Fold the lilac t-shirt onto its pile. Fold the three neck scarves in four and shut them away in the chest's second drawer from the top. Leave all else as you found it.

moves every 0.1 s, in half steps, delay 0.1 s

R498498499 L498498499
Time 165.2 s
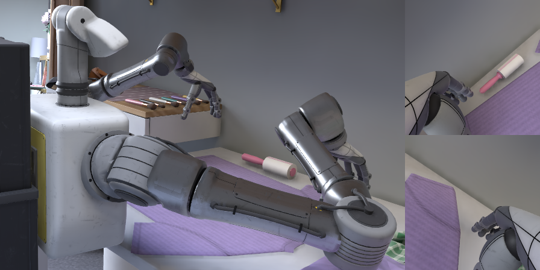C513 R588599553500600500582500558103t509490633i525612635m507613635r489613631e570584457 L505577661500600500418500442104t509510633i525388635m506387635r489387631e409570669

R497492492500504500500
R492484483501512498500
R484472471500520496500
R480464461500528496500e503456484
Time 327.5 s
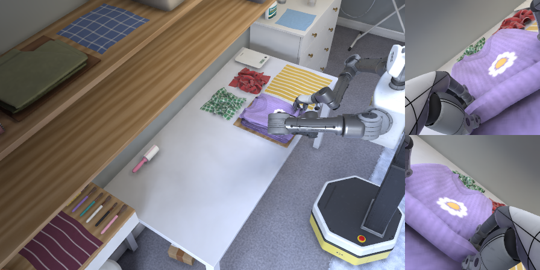C548 R621903649488599508418485556003t517539635i523559635m509559637r488552630e715854691 L595903611488599509582515445004t519448632i525428635m507428634r489431632e576809535

R508504493496500495500t497486499i501515500m499520500r500526502 L506506495494500495500t495525502i500492500m500490501r500486500
R508502493498500493500t496475500i499521501m499525500r501529501 L508504493493502492500t494534502i500486500m500487501r500485500
R506500495496500492500t496473500i499526500m498523499r501520499 L508502493495502494500t494536501i501485500m500487501
R504498495496498492500t498485500i499522499m497516498r500510499 L506500495495500494500t497517500i501488500m500490501
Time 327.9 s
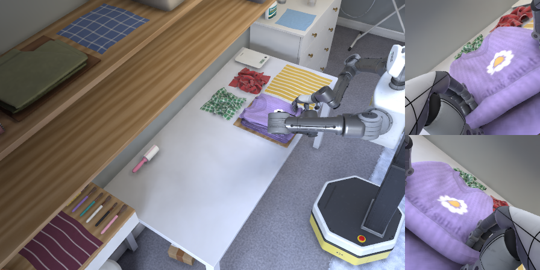C548 R622903649491599506418490557039t514523635i524576636m508580636r489580632e715853691 L596903611492599506582510444040t514475634i524419635m506419635r488416632e575808534

R504498495496498492500t500497499i500515498m498508498 L505500496493500492500t499504500i500492500m500493501
R505498494496500492500t500501500m500499500 L505498496495500494500
R506498492498500493500t500502500m501496501 L508500496494500495500i500498500
R506500492496500495500i501499500 L509502495494500495500i500500501
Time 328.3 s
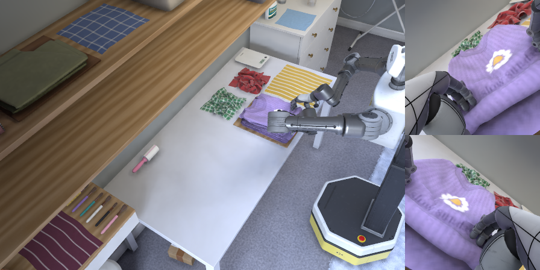C548 R623902648497600502418496557060t513515634i524594634m506588634r489586631e714851692 L596902610497600503583504444058t513485634i525410635m506411635r488414632e575805533

R508502493495500494500i501494501 L511502493495500494500i500502501m501500500
R508502493496500492500i500492502m500499500 L509504492495500494500i500503501m500501500
R508502493498498493500 L509504492495500494500i500503500m500502500e501490511
R507502491498498493500 L511504493495500494500i500503500m500503500
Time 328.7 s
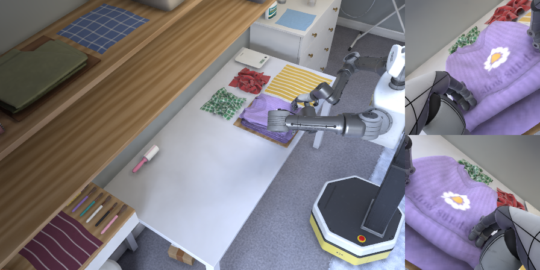C548 R624901647501600499418502557055t513516634i525588635m506586635r489586631e713850693 L598902609502600499583498444057t513484634i525411636m507410636r488414632e575803533

R509502492496500492500i500498500 L511504493495500494500i500503500m500503500
R508502493496500492500 L509504492492500494500i500503500m500503500
R508502493498500493500 L508504493494502495500i500503499m500503500
R506502492498500496500 L509504495495502496500
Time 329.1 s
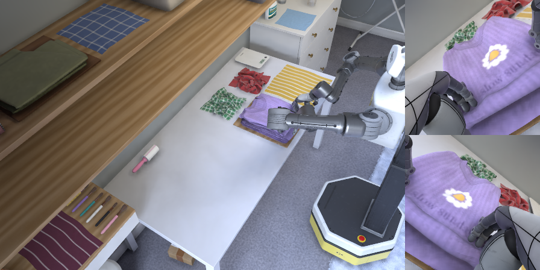C548 R625901647507600495418508556054t513516634i525586636m506586635r489586631e713849693 L599901608507600495582492444055t513484634i525413636m507413636r488414632e575800533

R505504494 L506506495497500498500
R504504495500498497500 L505506496m500501499
hold
hold
